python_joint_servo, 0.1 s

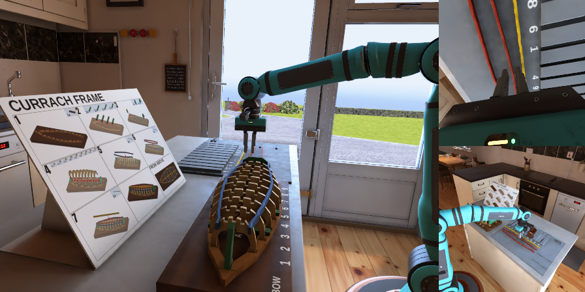R joints 23 3 102 0 75 67, 627 -245 44, 0 0 -100, 100 -1 0, 15. Camera 573 828 309, 15 -96 -23, -99 -16 3
arm.servo_j([0.409, 0.047, 1.782, 0.002, 1.313, 1.171])
arm.gripper.move(0.015)

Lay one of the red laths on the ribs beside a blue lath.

arm.servo_j([0.408, 0.048, 1.789, 0.002, 1.306, 1.172])
